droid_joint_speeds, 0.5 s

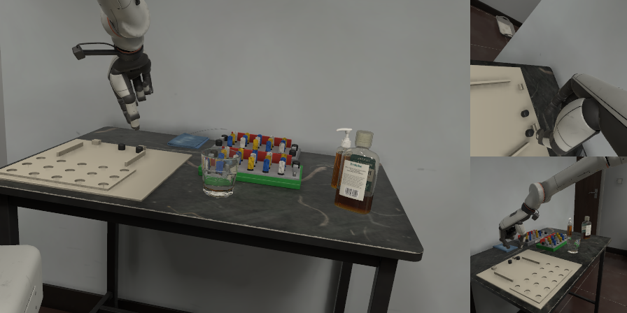R joints 17 45 71 7 29 -51, 842 -207 842, 7 -25 -97, 98 20 1, 20, tips 21 37 176, 22 96 178, 9 62 106, -14 57 94, -30 55 85. Torso joints 428. Base. Camera -288 -203 1078, 93 -24 -27, -22 -97 9

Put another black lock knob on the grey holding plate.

[-0.06, 0.12, 0.00, 0.18, -0.10, -0.30, 0.85, 0.000, 0.000, 0.000, 0.000, 0.000, 0.000, 0.000, 0.000, 0.000, 0.000, 0.000, 0.000, 0.000, 0.000, 0.000, 0.000, 0.000, 0.000, 0.000]
